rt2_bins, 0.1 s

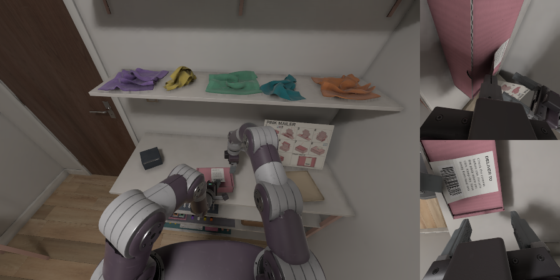R 558 -134 134, 0 0 -100, 100 1 0, 76. L 469 -52 96, 79 -41 -45, 49 0 87, 0. Base. Camera 26 -2 859, 72 -1 -70, -1 -100 0

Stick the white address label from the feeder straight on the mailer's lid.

0 130 131 128 128 127 128 49 128 128 128 128 128 128 255 128 128 128
